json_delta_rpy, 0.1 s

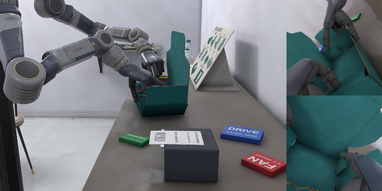R 502 -92 55, 10 10 -99, 100 0 10, 96, tips 23 20 127, 24 133 108, 3 144 110, -10 40 66, -22 39 60. L 525 85 66, 21 -17 -96, -34 91 -24, 22, tips 15 -29 124, 23 -66 125, 6 -67 124, -10 -40 62, -21 -40 56. Base. Camera 591 -1119 342, -8 96 -26, 100 8 -1

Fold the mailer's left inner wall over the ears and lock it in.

{"right": {"grip": 0.92}, "left": {"position": {"x": -1.5, "y": 0.5, "z": -1.2}, "rotation": {"roll": 2.8, "pitch": -0.1, "yaw": -2.5}, "grip": 0.07, "index": {"index_x": 0.1, "index_y": 1.6, "index_z": -0.6}, "middle": {"middle_x": 0.0, "middle_y": 2.3, "middle_z": 0.1}, "ring": {"ring_x": 0.0, "ring_y": 0.0, "ring_z": -1.2}, "little": {"little_x": -0.2, "little_y": -1.0, "little_z": -0.9}}}
